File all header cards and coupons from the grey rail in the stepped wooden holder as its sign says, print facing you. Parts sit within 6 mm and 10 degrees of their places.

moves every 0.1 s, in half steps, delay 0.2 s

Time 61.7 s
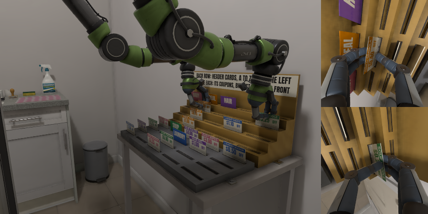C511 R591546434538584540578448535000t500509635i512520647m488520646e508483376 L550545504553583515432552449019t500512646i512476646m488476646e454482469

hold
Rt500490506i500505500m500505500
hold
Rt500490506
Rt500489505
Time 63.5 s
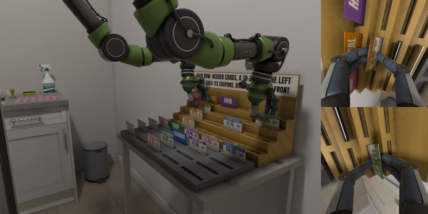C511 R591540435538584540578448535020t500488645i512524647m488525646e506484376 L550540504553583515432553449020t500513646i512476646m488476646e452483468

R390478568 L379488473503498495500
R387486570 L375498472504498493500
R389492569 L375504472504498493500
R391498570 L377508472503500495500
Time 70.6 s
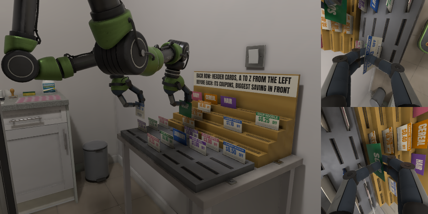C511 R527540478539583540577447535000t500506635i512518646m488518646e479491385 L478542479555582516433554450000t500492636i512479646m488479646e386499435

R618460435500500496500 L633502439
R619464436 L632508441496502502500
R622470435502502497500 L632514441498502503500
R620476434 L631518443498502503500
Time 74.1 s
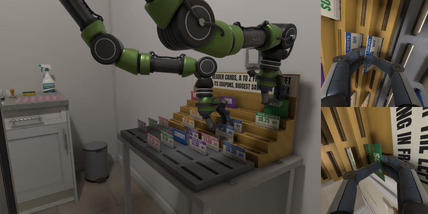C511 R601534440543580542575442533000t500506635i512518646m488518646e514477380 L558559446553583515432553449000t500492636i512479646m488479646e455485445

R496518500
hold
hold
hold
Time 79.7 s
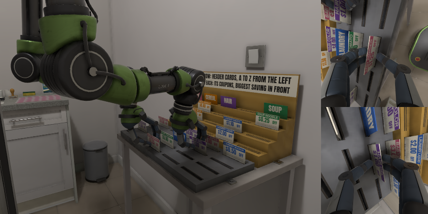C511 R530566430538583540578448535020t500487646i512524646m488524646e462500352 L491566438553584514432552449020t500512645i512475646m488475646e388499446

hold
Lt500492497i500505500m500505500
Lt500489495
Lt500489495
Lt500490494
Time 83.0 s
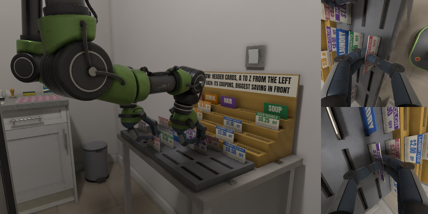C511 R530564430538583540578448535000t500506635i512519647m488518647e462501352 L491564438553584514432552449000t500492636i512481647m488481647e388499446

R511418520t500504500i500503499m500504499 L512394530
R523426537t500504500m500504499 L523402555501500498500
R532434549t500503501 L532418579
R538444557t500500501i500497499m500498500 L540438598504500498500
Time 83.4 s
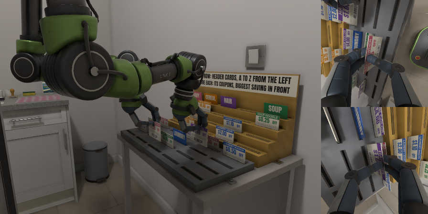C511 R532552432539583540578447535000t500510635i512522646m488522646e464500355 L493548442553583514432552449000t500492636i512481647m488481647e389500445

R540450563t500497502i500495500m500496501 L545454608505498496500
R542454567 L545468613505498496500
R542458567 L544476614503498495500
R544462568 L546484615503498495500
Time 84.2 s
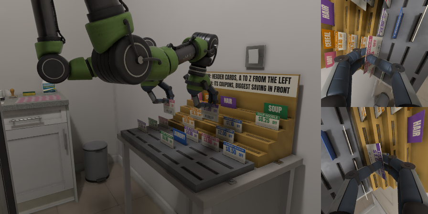C511 R546537455538583540578448535000t500508637i512520647m488521648e482494375 L509538480557581516434556450000t500492636i512481647m488481647e410500448

R546480571 L548508616
R547484574 L548512616501500503500
R547488574 L548516616498500503500
R546500571 L547522614497500505500
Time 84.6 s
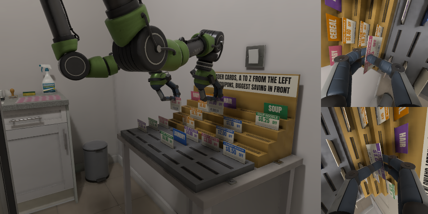C511 R555534467538583540578448535000t500508637i512520647m488521648e491488386 L517539500556581516434556450000t500492636i512481647m488481647e424498457

R544512568 L544528607497500505500
R533528550 L534534585
R521534531 L522534557501500503500
R509528512 L509524528
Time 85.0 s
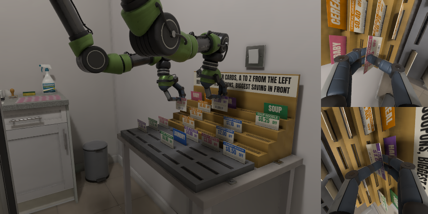C511 R562536479538583539578448535000t500508637i512520647m488521648e499478397 L525544518554583514432553449000t500492636i512481647m488481647e436491469

R501514503
hold
hold
hold
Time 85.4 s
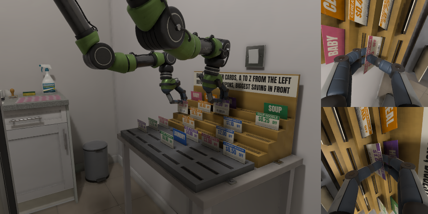C511 R564540481539583540578448535000t500508637i512520647m488521648e500476399 L526548522553583514432552449000t500492636i512481647m488481647e439489471

hold
hold
hold
L500496496
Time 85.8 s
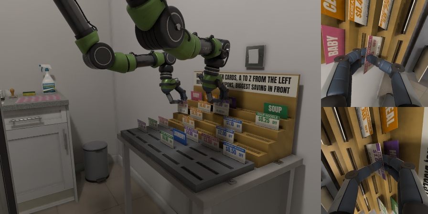C511 R564540481539583540578448535000t500508637i512520647m488521648e500476399 L526548522553583514432552449000t500492636i512481647m488481647e439489471

hold
hold
L499498497
hold
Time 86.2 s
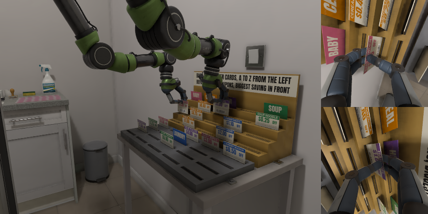C511 R564540481539583540578447535000t500508637i512520647m488521648e500476399 L526547522553583514432552449000t500492636i512481647m488481647e439489471

hold
R499498497500504500500 L498502499
R499500497500508500500 L498504499
R499502497 L497512498
R499506497 L497518498
R499512497 L498526496
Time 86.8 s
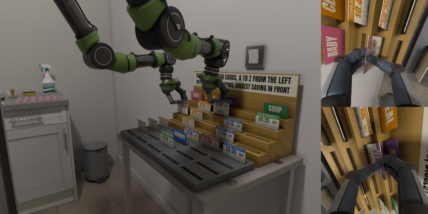C511 R564540481540583538579448533000t500508637i512520647m488521648e500476399 L526548522553583514432552449000t500492636i512481647m488481647e439489471

R499520497 L499526497
R498526496 L499518497
R498526496
R498518496
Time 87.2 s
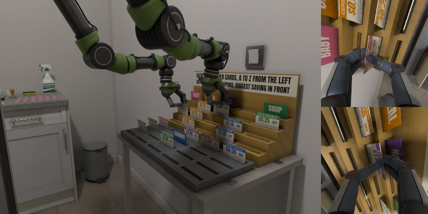C511 R564543481540583538579448532000t500508637i512520647m488521648e500475399 L526553522553583514432552449000t500492636i512481647m488481647e439489471

hold
hold
hold
hold
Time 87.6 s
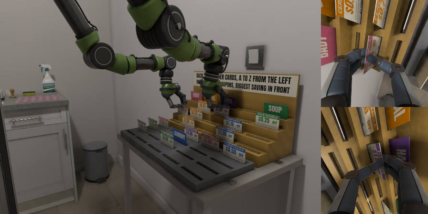C511 R564546481540583538579448532000t500508637i512520647m488521648e501475400 L526553522553583514432552449000t500492636i512481647m488481647e439489471

hold
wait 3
Lt500510506i500496500m500496500
Li500496499m500496499
Lt500510506
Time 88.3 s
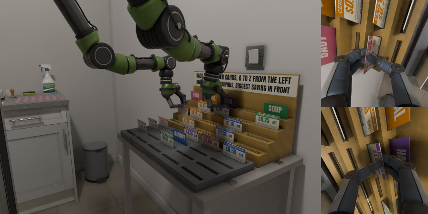C511 R564546481540583538579448532000t500508637i512520647m488521648e501475400 L526553522553583514432552449000t500492636i512481647m488481647e439489471

Lt500511505i500496500m500496500
Lt500510504
Lt500509503i500499500m500499500
hold
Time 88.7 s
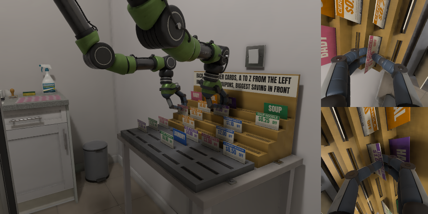C511 R564546481540583538579448532000t500508637i512520647m488521648e501475400 L526553522553583514432552449013t500506644i512476646m488476647e439489471

hold
hold
Rt500490506i500505500m500503500
Rm500505500
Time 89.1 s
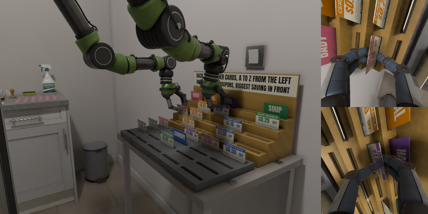C511 R564546481540583538579448532000t500508637i512520647m488521648e501475400 L526553522553583514432552449020t500513646i512476646m488476647e439489471

Rt500489506
Rt500491504m500502500
R498498496t500493502
Rt500494501m500499499
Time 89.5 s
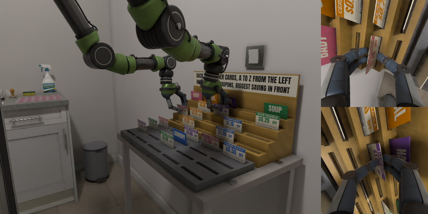C511 R564546481540583538579448532011t500497644i512524647m488525648e501475400 L526553522553583514432552449020t500513646i512476646m488476647e439489471

Rt500495500
hold
hold
hold
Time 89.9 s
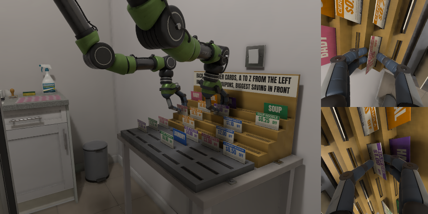C511 R564546481540583538579448532019t500489645i512525647m488524647e500475399 L526553522553583514432552449020t500513646i512476646m488476647e439489471

hold
R499498497
hold
hold
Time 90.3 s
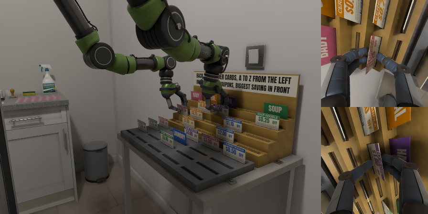C511 R564546481540583538579448532019t500488645i512525647m488524647e500475399 L526553522553583514432552449020t500513646i512476646m488476647e439489471

R498478496 L499478497
R496450495 L498450496
R472442481 L480436486
R436456462 L453444470
R405478444 L427464455501500498500
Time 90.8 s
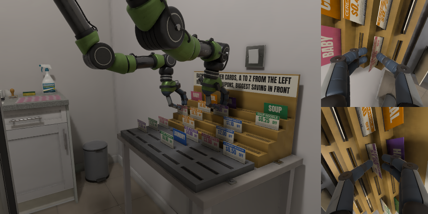C511 R563540480540583538579447532019t500488645i512525647m488524647e499477398 L526547522553583515432552449020t500513646i512476646m488476647e438490471

R392492434500498500500 L413478446
R387502431 L408490443502500497500
R389508432 L407500445
R391514433499498502500 L409508446
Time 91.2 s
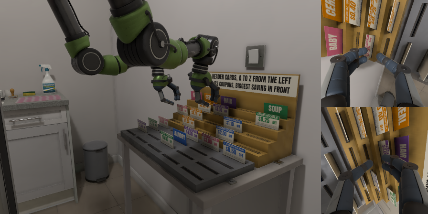C511 R549537472540583538579447533019t500488645i512525647m488524647e490486389 L515543515554583515432553449020t500513646i512476646m488476647e429495465

R391518436 L411512445
R392524434500498500500 L411516445
R392528434500498500500 L410518444
R394534435 L411524445
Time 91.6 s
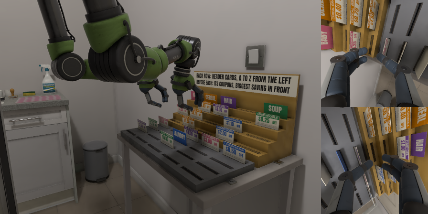C511 R528540460539584539578448534019t500488645i512525647m488524647e474497372 L498544505555582515433554450020t500513646i512476646m488476647e412500452

R398542437500498500500 L413530446499500502500
R405558444 L420544451
R419576452 L428558457498500503500
R445586467 L450572471
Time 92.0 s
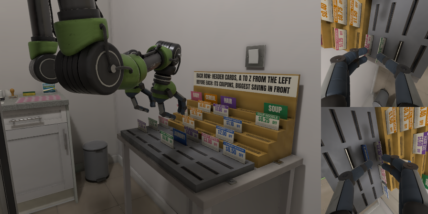C511 R511547450539583539578447534019t500488645i512525647m488524647e463500358 L483549496554583515432554449020t500513646i512476646m488476647e399500441

R473590482502498501500 L474580485
R491574492 L491570495
R496554495 L495552497
R495530497 L495530497
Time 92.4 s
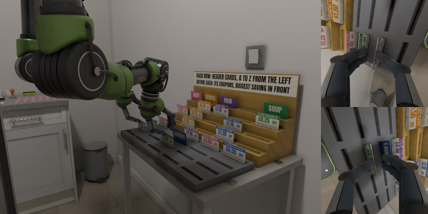C511 R504562446539583540578448535019t500488645i512525647m488524647e460501352 L477562493553583514432552449020t500513646i512476646m488476647e394500437

hold
hold
hold
hold
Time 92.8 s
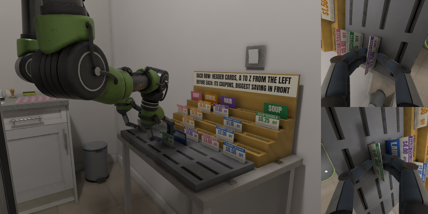C511 R503566446538583540578448535019t500488645i512525647m488524647e460501351 L476566492553583514432552449020t500513646i512476646m488476647e394500437

hold
hold
Lt500496500i500503501m500503500
Lt500489495i500504500m500505500
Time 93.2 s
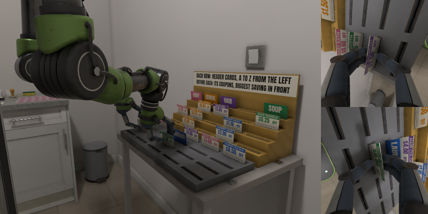C511 R503566446538583540578448535019t500488645i512525647m488524647e460501351 L476566492553583514432552449020t500513646i512476646m488476647e394500437

Lt500489495i500504500m500504500
Lt500489495
Lt500490495
Lt500491495
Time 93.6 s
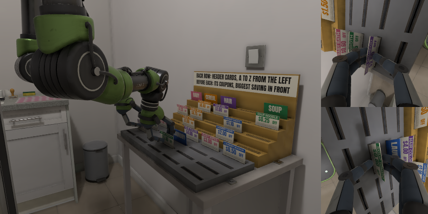C511 R503566446538583540578448535019t500488645i512525647m488524647e460501351 L476566492553583514432552449006t500503642i512479646m488480646e394500437

hold
Lt500495497
Lt500494496i500501500m500501500
Lt500493496i500502501
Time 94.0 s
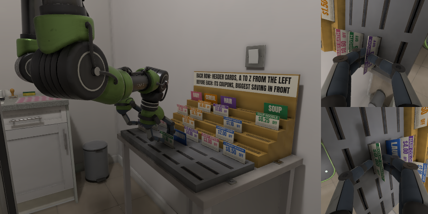C511 R503566446538583540578448535019t500488645i512525647m488524647e460501351 L476566492553583514432552449000t500493637i512480646m488480647e394500437

Lt500494496i500503500m500502500
Lt500497497i500505499m500504499
Lt500500499i500506498m500506498
Lt500503502i500507498m500507498
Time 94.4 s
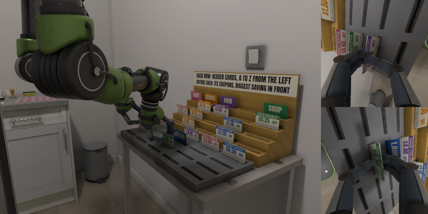C511 R503566446538583540578448535019t500488645i512525647m488524647e460501351 L476566492553583514432552449000t500489634i512479648m488478647e394500437

Rt500511495i500495499m500495500
hold
Rt500511495
Rt500509495i500498500
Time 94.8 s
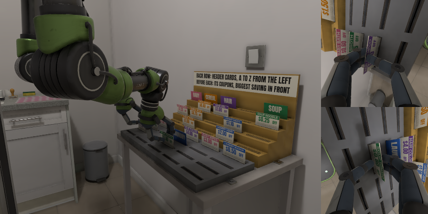C511 R503566446538583540578448535008t500496642i512522646m488521647e460501351 L476566492553583514432552449000t500492635i512481647m488481647e394500437

Rt500508496
Rt500507497
Rt500504498
Rt500505497
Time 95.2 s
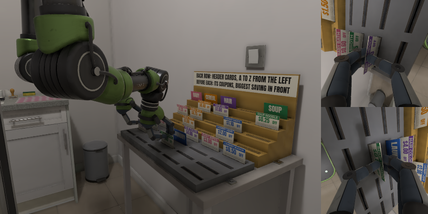C511 R503566446538583540578448535000t500505637i512520647m488520647e460501351 L476566492553583514432552449000t500492635i512481647m488481647e394500437

Rt500506497i500498500
Rt500506496m500499499
Ri500496500
Rt500502498i500494499m500497498
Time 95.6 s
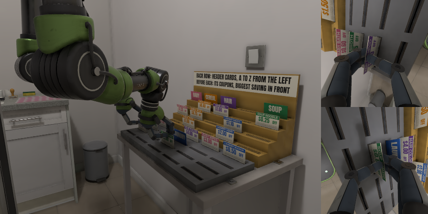C511 R503566446538583540578448535000t500510635i512521647m488521647e460501351 L476566492553583514432552449000t500492635i512481647m488481647e394500437

Rt500499500i500493498m500495498
hold
R499494497 L499494497
R499468497 L499468497
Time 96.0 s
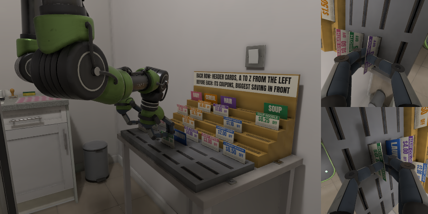C511 R503566446538583540578448535000t500509635i512520647m488520646e460501351 L476566492553583514432552449000t500492635i512481647m488481647e394500437

R502434497 L501436498
R513404494 L514406496
R531392491 L531392491502500497500
R555394486499500497500 L556394484504500493500
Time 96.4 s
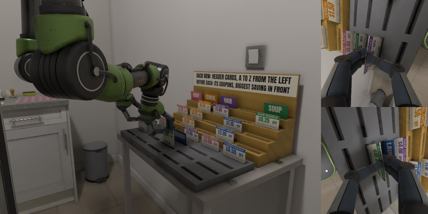C511 R504557445538583540578448535000t500508635i512519647m488520646e460501351 L477557492553583514432552449000t500492636i512481647m488481647e394500437

R576404482500502496500 L575404479507498488500
R592418478504502493500 L590416477508498486500
R603428475506502490500 L601426474507498483500
R609438473507502488500 L610438472506498485500
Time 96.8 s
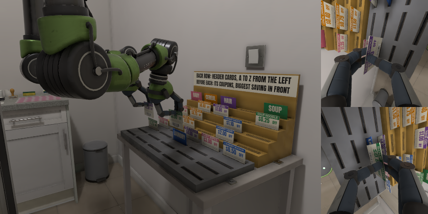C511 R513542443539583540577447534000t500508635i512519647m488520646e461500353 L486542490556581517434557450000t500492636i512481647m488481647e396500440

R614446472505502487500 L612446471504498489500
R617456471503504490500 L617454471
R619464471503502490500 L619462471
R622472470503502495500 L622472470499500502500
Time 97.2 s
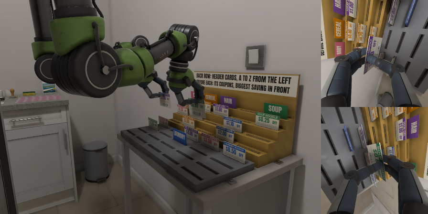C511 R535531439545578543574440531000t500508635i512519647m488520646e467500358 L507531485562575521440563452000t500492636i512481647m488481647e408500447

R622480470 L624480471497502505500
R624492471 L624490471496502507500
R624504471496500502500 L624502471496502507500
R621522472493500508500 L619522471494502510500
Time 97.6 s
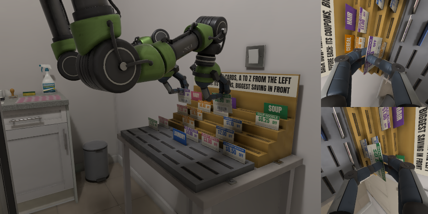C511 R556527434547577544573438530000t500508635i512519647m488520646e477498364 L528528481560577520438561451000t500492636i512481647m488481647e427497452

R613540474493498512500 L611540473492504514500
R595568477492498514500 L594566479490504513500
R573586483493498512500 L571584482492504509500
R542586488493498508500 L541586489
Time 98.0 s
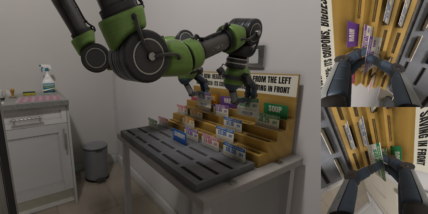C511 R576534430542581542576444533000t500508635i512519647m488520646e492493369 L548534476555582516433555450000t500492636i512481647m488481647e446490455

R518568492 L517572494
R502540497 L501544498500500500500
R497518498
hold
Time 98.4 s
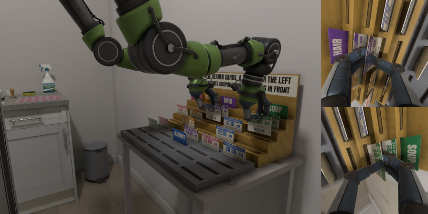C511 R582546428538584540578448535000t500508635i512519647m488520646e497490370 L554546475553584514431552449000t500492636i512481647m488481647e452486456

hold
hold
hold
hold
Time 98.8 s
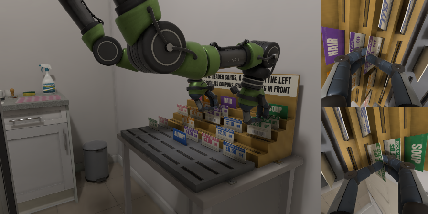C511 R581548428538583540578448535000t500508635i512519647m488520646e497490371 L554547475553584514431552449000t500492636i512481647m488481647e452486456

R496498502
L495498501
R496498502
hold
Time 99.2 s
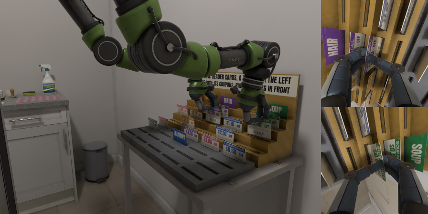C511 R581548428538583540578448535000t500508635i512519647m488520646e497490371 L554548475553584514431552449000t500492636i512481647m488481647e452486456

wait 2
R496498500502502501500 L498502499
R496500500 L498504499
R496502500 L498512499
R497506501 L498518499
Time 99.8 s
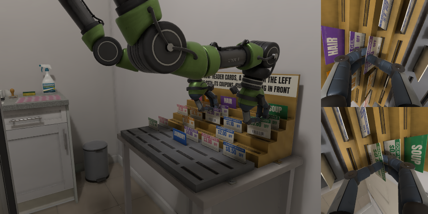C511 R581548429538583540578448535000t500508635i512519647m488520646e497490371 L554548475553584514431552449000t500492636i512481647m488481647e452486456

R497512501 L498526499
R497518501 L498526499
R497524501 L498520499
R496526500
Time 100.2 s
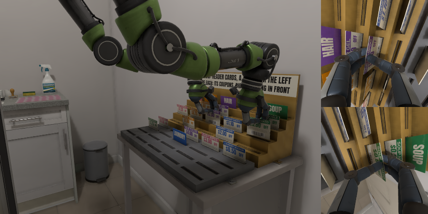C511 R581549429538583540578448534000t500508635i512519647m488520646e497490371 L554551475553584514431552449000t500492636i512481647m488481647e452486456

R497520498
hold
R498502499
hold
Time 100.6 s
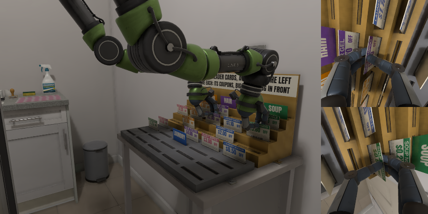C511 R581553429538583540578448534000t500508635i512519647m488520646e497490371 L554553475553584514431552449000t500492636i512481647m488481647e453486456

hold
hold
Lt500510506i500496500m500496500
Li500496499m500496499
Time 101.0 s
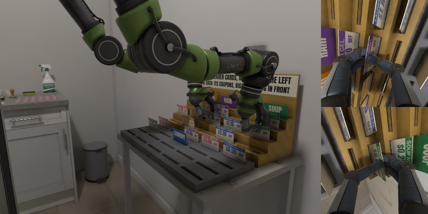C511 R581554429538583540578448534000t500508635i512519647m488520646e498490371 L554553475553584514431552449000t500492636i512481647m488481647e453486456

Lt500510506
Lt500511505i500496500m500496500
Lt500510504
Lt500509503
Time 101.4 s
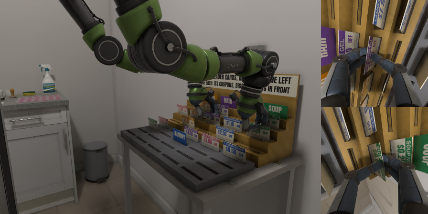C511 R581554429538583540578448534000t500508635i512519647m488520646e498490371 L554553475553584514431552449008t500503642i512478646m488478646e453486456

Lt500505501
Lt500502500
hold
hold
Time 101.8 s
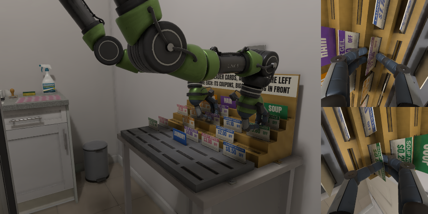C511 R581554429538583540578448534000t500508635i512519647m488520646e498490371 L554553475553584514431552449020t500513645i512476647m488475646e453486456

Rt500490506i500504500m500505500
Ri500504499
Rt500490506
Rt500489505i500504500
Rt500489505
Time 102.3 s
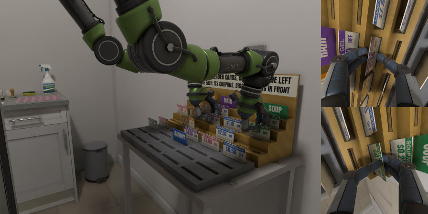C511 R581554429538583540578448534005t500500640i512522646m488524646e498490371 L554553475553584514431552449020t500513645i512476647m488475646e453486456

Rt500490504
Rt500495502
hold
hold
